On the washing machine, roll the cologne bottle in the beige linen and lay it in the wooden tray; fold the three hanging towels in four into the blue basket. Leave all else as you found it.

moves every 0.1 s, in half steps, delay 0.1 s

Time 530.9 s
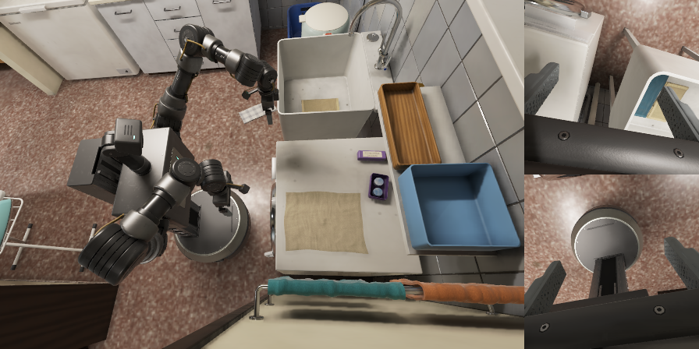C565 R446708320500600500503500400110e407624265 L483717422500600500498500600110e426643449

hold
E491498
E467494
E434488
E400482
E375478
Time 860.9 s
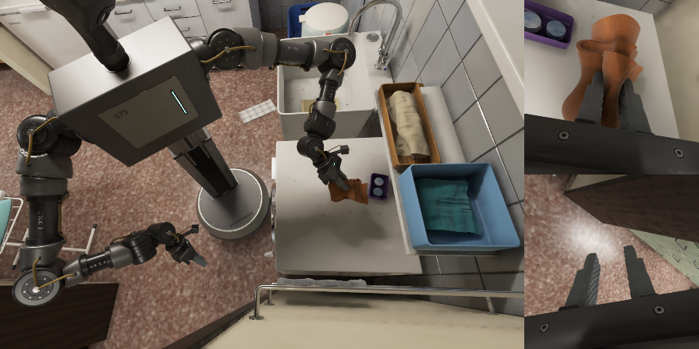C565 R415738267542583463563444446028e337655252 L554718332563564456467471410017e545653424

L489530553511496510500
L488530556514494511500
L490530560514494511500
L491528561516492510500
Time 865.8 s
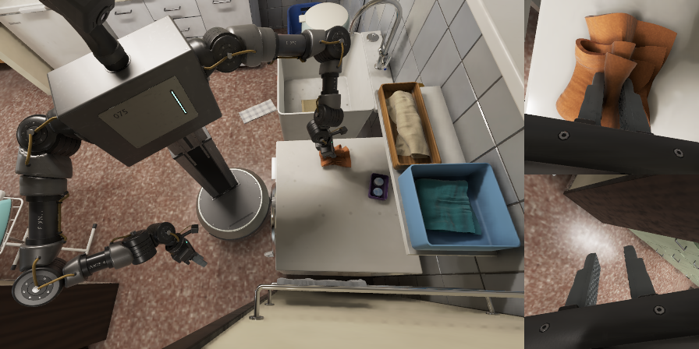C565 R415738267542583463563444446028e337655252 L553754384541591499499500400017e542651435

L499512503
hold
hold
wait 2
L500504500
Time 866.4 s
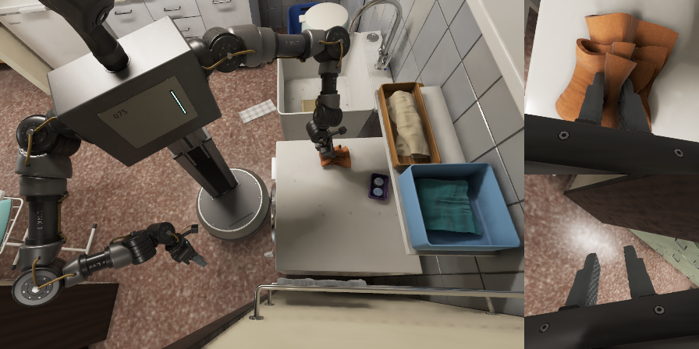C565 R415738267542583463563444446028e337655252 L553754384542591499499499400016e542651435

L500498500
L500488500
L500480500
L499478498
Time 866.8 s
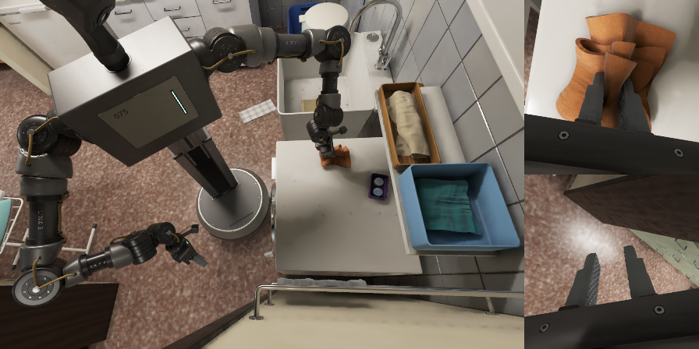C565 R416738267542583463563444446028e337655252 L553753384541591499498500400016e542651435

L501480497
L499488494
L500496491
L500502485
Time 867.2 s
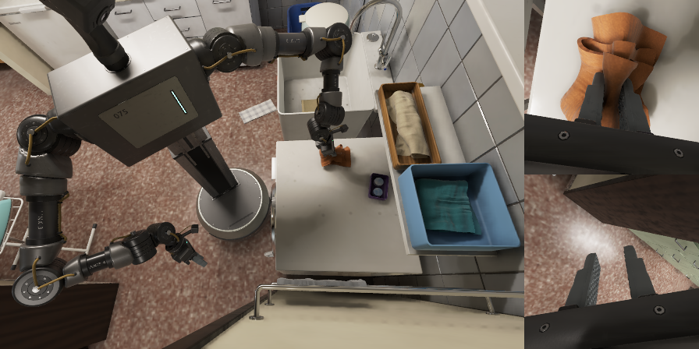C565 R415738267542583463563444446028e337655252 L553749384541591499498499400016e543649435

L501504482
L500504480
L499504478
L499504478
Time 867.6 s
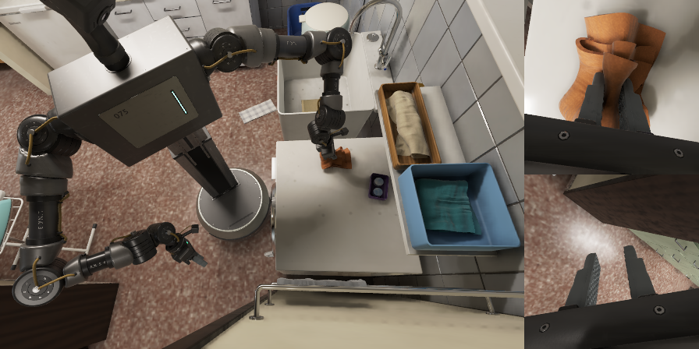C565 R415738267542583463563444446028e337655252 L553750380541591499498500400016e542651433

L500504480
L501506482
L500510485
L500512487
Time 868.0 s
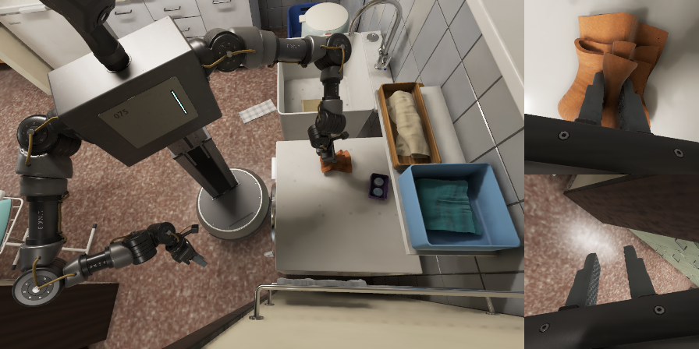C565 R415738267542583463563444446028e337655252 L553751376541591499498499400016e542654430

L499514487
L499514487
L499516489
L500514491
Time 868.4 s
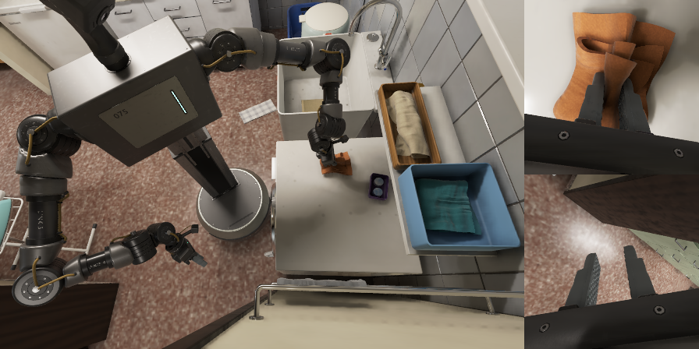C565 R415738268542583463563444446028e337655252 L553754374541591499499500400016e542657428

L499512494
L500510496
hold
hold
L501510497501500502510
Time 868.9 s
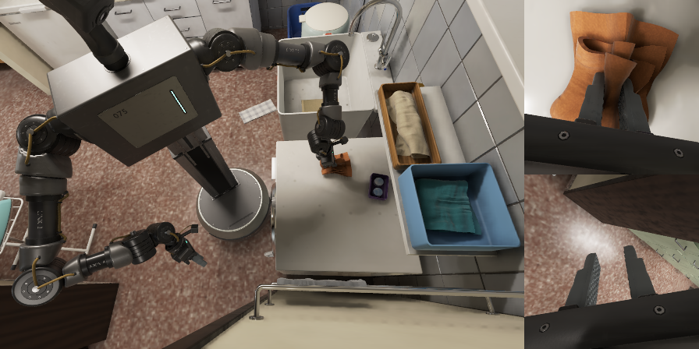C565 R415738268542583463563444446028e337655252 L553754373541591499499500400016e541658427

L501508497
L501508497501500502513
L500504500498500501500
hold
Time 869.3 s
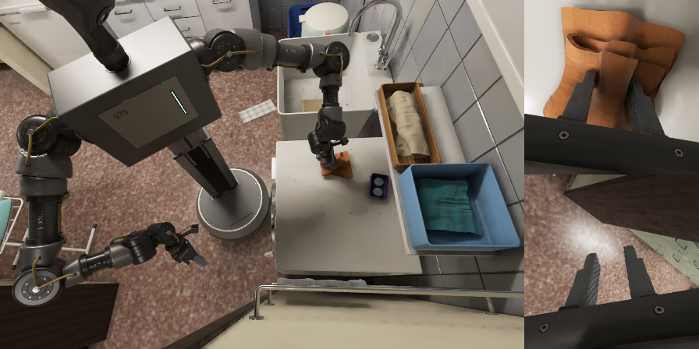C565 R415738267542583463563444446028e337655252 L553755373541591500498500400035e541659426

hold
L500504500500500500512
hold
hold
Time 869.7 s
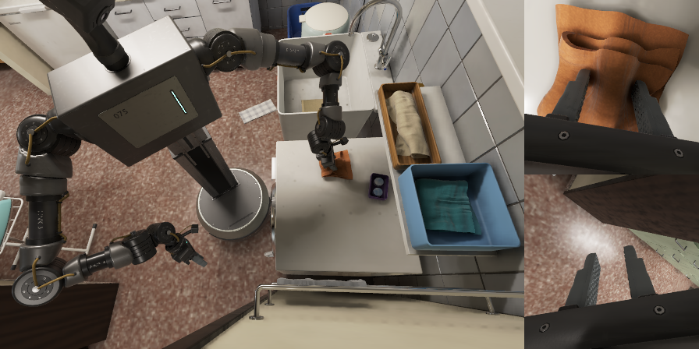C565 R415738268542583463563444446028e337655252 L553755373541591499498500400047e541658427

hold
L501504502501500502511
hold
hold
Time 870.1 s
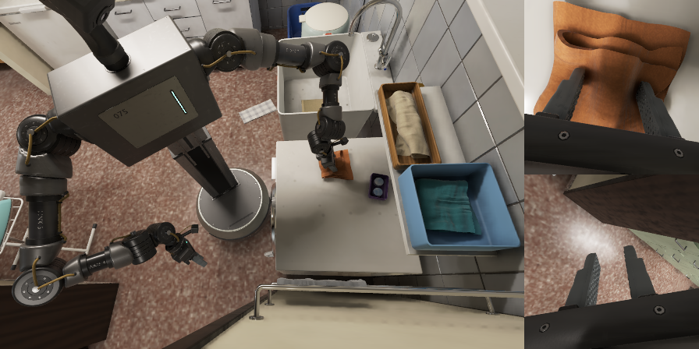C565 R415738268542583463563444446028e337655252 L553755373541591499498500400058e541658427

hold
L500504500500500500512
hold
hold
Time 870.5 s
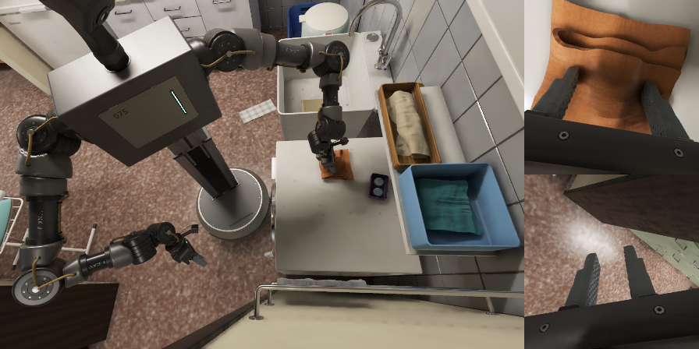C565 R415738267542583463563444446028e337655252 L553755373541591499498500400070e541658427

L501504502
L501504502500500500512
hold
hold
hold
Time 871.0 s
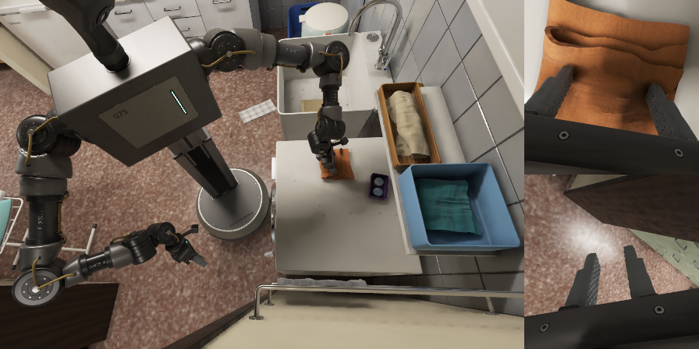C565 R415738267542583463563444446028e337655252 L553755373541591499498500400082e541658427

L501504502500500500512
hold
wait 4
L502504504
L501504506
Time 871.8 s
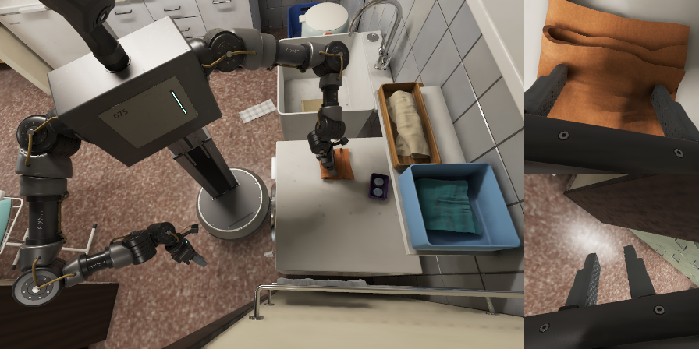C565 R415738267542583463563444446028e337655252 L553755373541591499498500400093e541658427

L501504513
L500504520
L501504526
L501504530
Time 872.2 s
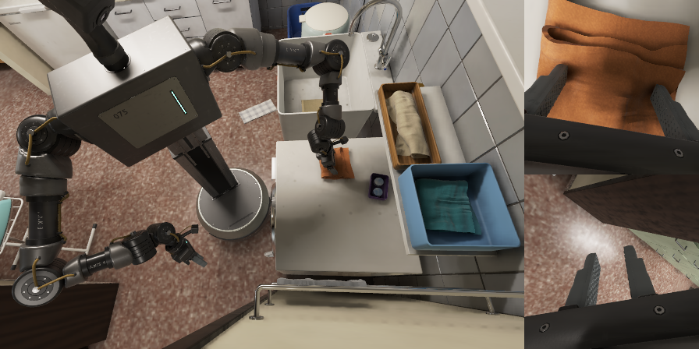C565 R415738267542583463563444446028e337655252 L553755374541591499498499400093e541658428

L501504535
L500504538
L499506540
L501504541
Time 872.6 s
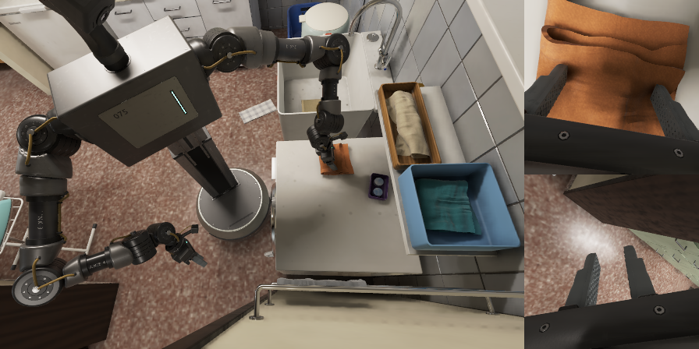C565 R415738267542583463563444446028e337655252 L553755380541591499498499400093e541654432

L500504544
L501504546
L500504544
L502504543
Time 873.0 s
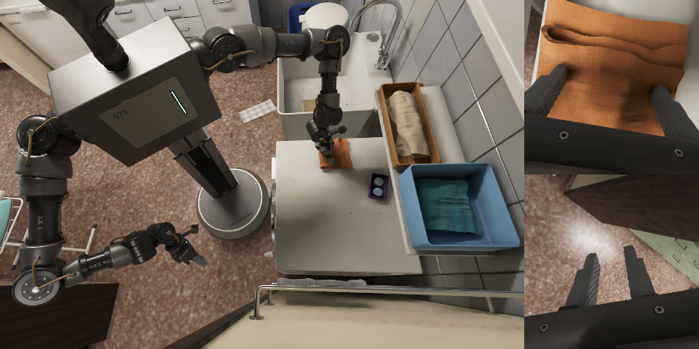C565 R415738267542583463563444446028e337655252 L553755387541591499498499400093e541650437

L501504541
L500504538
L499504536
L499502531
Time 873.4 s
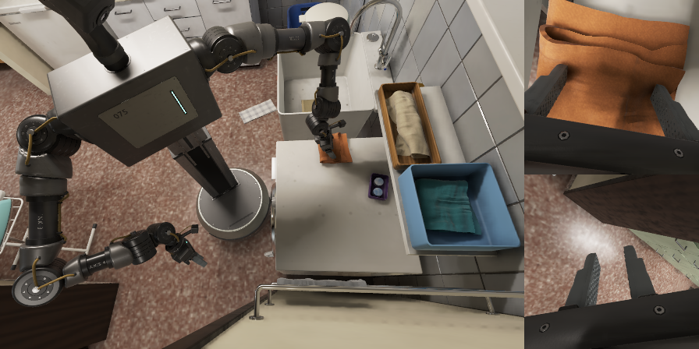C565 R415738267542583463563444446028e337655252 L553755394541591499499499400093e541646441

L499494527498500501500
L501480522494500501500
L502464519487500501500
L500454515480500500503
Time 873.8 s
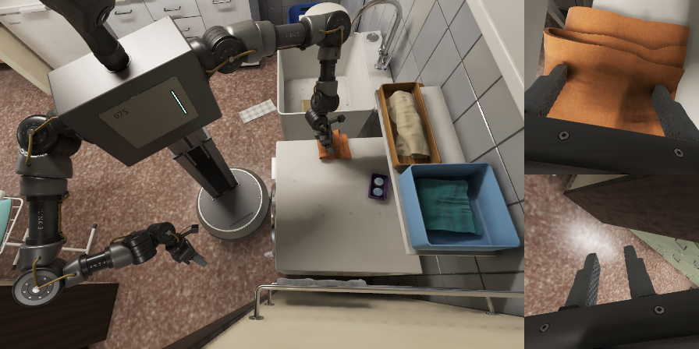C565 R415738267542583463563444446028e337655252 L553754399541591497499498400094e541641444

L500454513476500500500
L498462514474500501500
L499478516474500501500
L501492517473500499500
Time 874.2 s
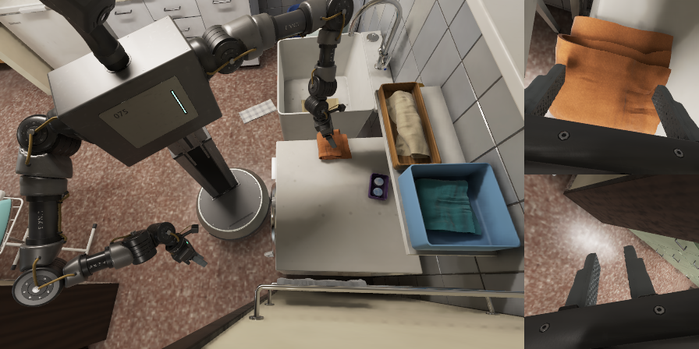C565 R415738268542583463563444446028e337655252 L553745402540590485499484401097e541629448

L503500521471500500500
L502500523467500500500
L501500526465500501500
L501500526465502501500
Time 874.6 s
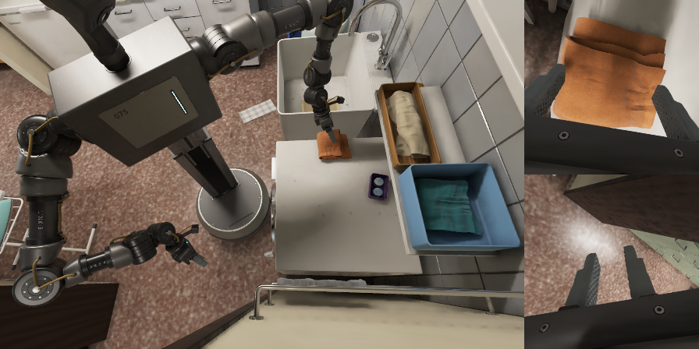C565 R416738267542583463563444446028e337655252 L554745406540586468499465406097e541626450

L502500523467500500500
L501500522469500499500
L500506520469500499500
L500514520467500500500
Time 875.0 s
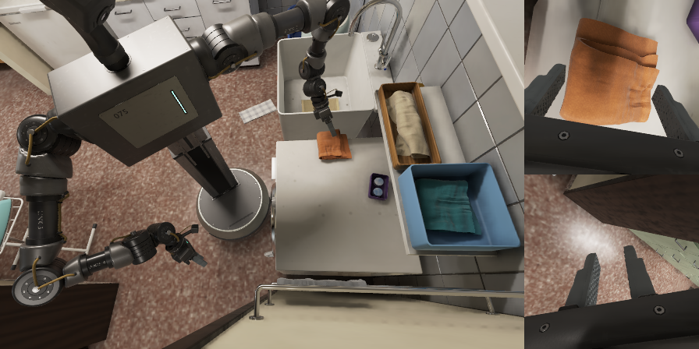C565 R415738267542583463563444446028e337655252 L554745411540577450499446416097e539631452

L499522518467500500500
L499524518469500499500
L500522513475500498500
L500518509482500499500
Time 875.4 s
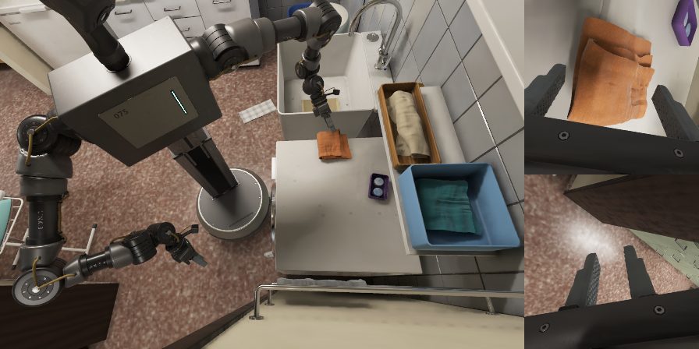C565 R415738268542583463563444446028e337655252 L554748414539564434499429430097e535643455

L499510503489498501500
hold
L500500500
hold
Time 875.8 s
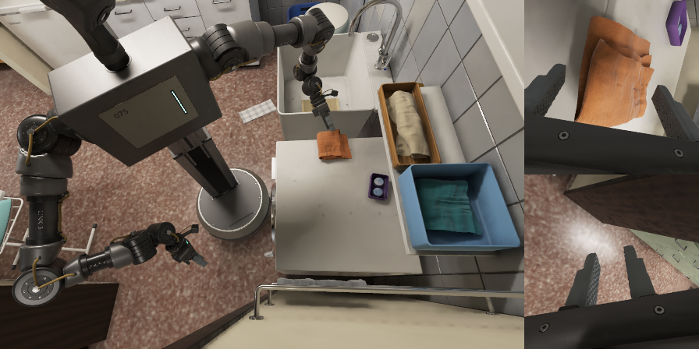C565 R415738267542583463563444446028e337655252 L553750415539558429499423436097e531650456

hold
L500506496
L498512492
L498520486
L496524482
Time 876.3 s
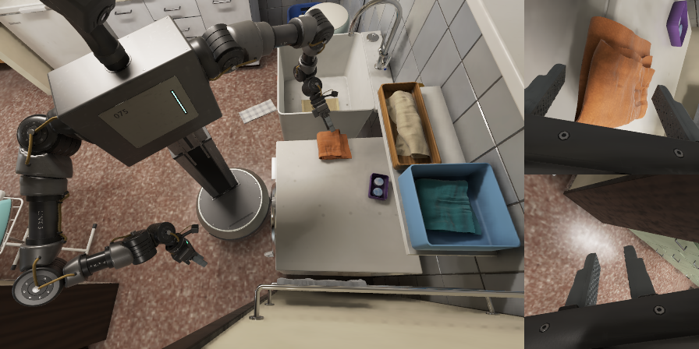C565 R415738268542583463563444446028e337655252 L554751415540558429499423436097e531651456

L495526480
L497522479
L498514477
L497508475
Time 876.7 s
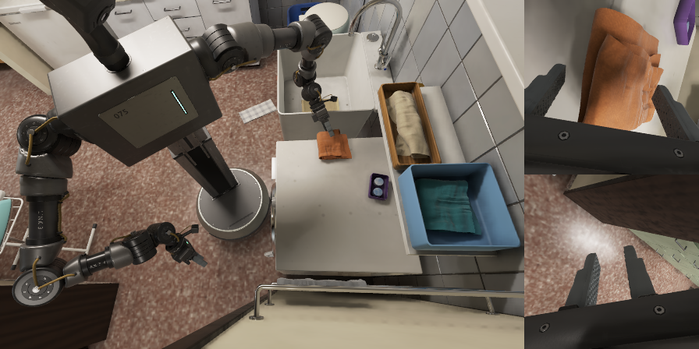C565 R415738268542583463563444446028e337655252 L553756411540559429499423436097e530655455

L497504475
L499502474500500500497
L501502478
L500502485502500499496
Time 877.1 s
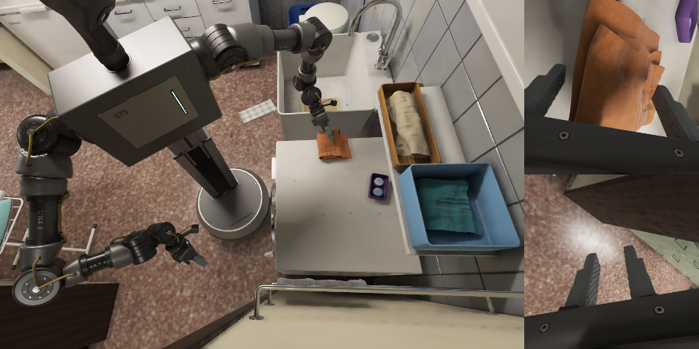C565 R415738267542583463563444446028e337655252 L553757406540558429499423436097e530656454

L499500494
L500498500500500500496
L500498504
L501496506500500500496
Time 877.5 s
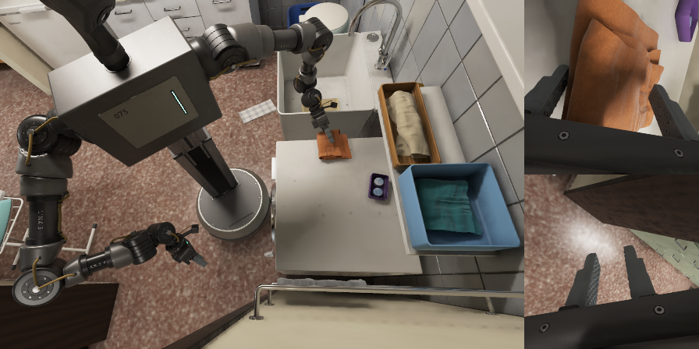C565 R415738267542583463563444446028e337655252 L553757404540559430499424436089e530656453

L500496509
L501494511500500500496
L499494512
L501494511500500500496
